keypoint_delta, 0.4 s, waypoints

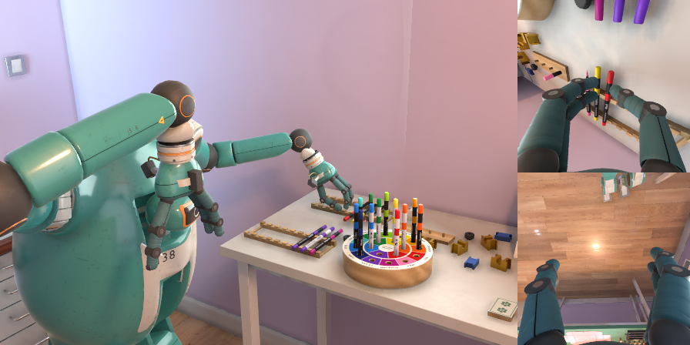R -143 430 893, 0 100 0, 60 0 80, 126, tips 0 -75 146, 12 74 147, -12 74 147. L 220 702 1675, 51 84 -18, -69 53 49, 16, tips 0 17 145, 12 -16 146, -12 -16 147. Base. Camera 764, -2 33 94, 100 5 0

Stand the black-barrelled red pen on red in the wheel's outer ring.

R500500500500500499500500499 L499518502497503505502499498t500500500i500500500m500500500
